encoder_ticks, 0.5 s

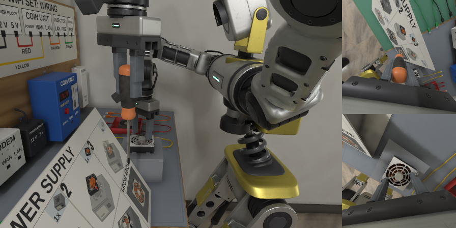R joints 104 23 -102 118 -81 78 45, 329 -38 141, -1 0 -100, 74 -68 -1, 58. L joints 151 52 -120 112 -49 97 103, 334 225 352, -1 -1 -100, 76 -65 0, 29. Torso joints 388. Base. Camera 278 616 447, -6 -94 -34, -100 4 6
3230,2313,886,3393,1123,2937,2562,58,3770,2639,687,3323,1491,3156,3219,29,388,0,0,2048

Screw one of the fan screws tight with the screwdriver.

3279,2319,920,3385,1189,2968,2545,60,3770,2639,687,3323,1491,3156,3219,0,388,0,0,2048
